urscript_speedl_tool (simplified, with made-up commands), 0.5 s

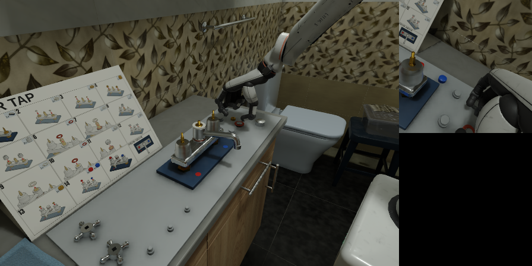R 122 401 769, -9 99 -12, -83 -1 55, 31, tips 23 30 158, 23 103 160, 9 62 105, -14 57 94, -31 55 84. Base. Camera 453, -1 52 86, 100 2 0

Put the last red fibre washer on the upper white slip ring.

speedl(in_tool([-0.066, -0.010, 0.048, 0.01, 0.00, -0.01]), a=5)
rq_move(196)
set_thumb([0.000, 0.000, 0.000])
set_index([0.000, 0.000, 0.000])
set_middle([0.000, 0.000, 0.000])
set_ring([0.000, 0.000, 0.000])
set_little([0.000, 0.000, 0.000])
set_base([0.000, 0.000, 0.000])
